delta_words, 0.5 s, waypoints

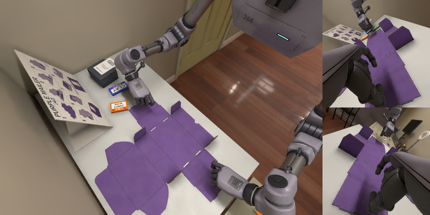R -47 694 453, 12 98 -17, 57 -21 -79, 26, tips 15 18 109, 23 74 109, 5 44 75, -11 40 66, -27 38 60. L 255 694 111, -15 98 14, 71 21 -67, 26, tips 16 -18 108, 23 -75 109, 5 -44 74, -11 -40 66, -27 -38 59. Base. Camera 746, 4 85 52, 100 -4 0

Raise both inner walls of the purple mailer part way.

R left 32 down 36 away 14 tipaway 5 ccw 2 tipleft 4 open 1t500500500i500500500m500499500r500500500l500500499 L right 10 down 36 near 34 tipnear 4 cw 1 tipright 4 open 1t500500500i500500500m500500499r500501500l500501500 B500500500
